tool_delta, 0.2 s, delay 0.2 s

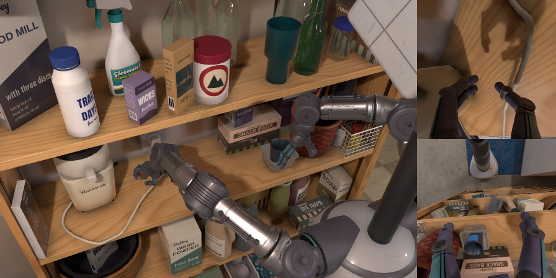R 244 743 752, 0 100 0, -92 0 -39, 83, tips 0 -50 96, 8 49 97, -8 49 97. L -197 875 796, -47 85 24, 76 53 -38, 21, tips 0 16 96, 8 -16 96, -8 -16 97. Camera 927, 0 67 75, 100 0 0

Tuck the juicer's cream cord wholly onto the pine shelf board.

R500500500500500500500 L487522490500500500487t500491497i500507498m500507498
